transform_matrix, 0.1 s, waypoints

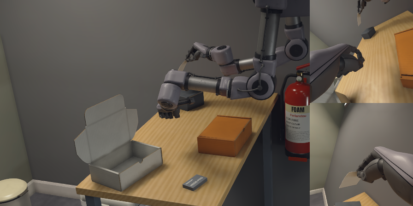R 487 -322 1108, 75 -24 -62, 37 -62 69, 0, tips 14 40 123, 21 49 125, 5 45 63, -12 43 56, -28 40 51. L 429 149 971, 3 -22 -97, -44 87 -21, 0, tips 32 -78 94, 26 -110 121, 5 -40 64, -11 -38 59, -27 -36 54. Base. Camera -100 1735 1665, 33 -88 -34, -94 -32 -11
right matrix: 0.547 0.372 0.750 0.487 0.749 -0.617 -0.241 -0.322 0.373 0.694 -0.616 1.108; gripper: 0.000; thumb: 0.014 0.040 0.123; index: 0.021 0.049 0.125; middle: 0.005 0.045 0.063; ring: -0.012 0.043 0.056; little: -0.028 0.040 0.051
left matrix: -0.900 -0.435 0.026 0.429 -0.429 0.875 -0.225 0.149 0.075 -0.213 -0.974 0.971; gripper: 0.000; thumb: 0.032 -0.078 0.094; index: 0.026 -0.110 0.121; middle: 0.005 -0.040 0.064; ring: -0.011 -0.038 0.059; little: -0.027 -0.036 0.054
base: 0.000 0.000 0.000

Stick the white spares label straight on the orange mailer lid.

right matrix: 0.341 0.570 0.748 0.494 0.859 -0.513 -0.001 -0.294 0.383 0.642 -0.664 1.144; thumb: 0.017 0.049 0.120; index: 0.020 0.039 0.121; ring: -0.012 0.042 0.056; little: -0.027 0.039 0.052
left matrix: -0.901 -0.434 0.026 0.430 -0.428 0.876 -0.222 0.150 0.074 -0.211 -0.975 0.971; thumb: 0.033 -0.078 0.095; index: 0.027 -0.110 0.121; ring: -0.011 -0.038 0.058
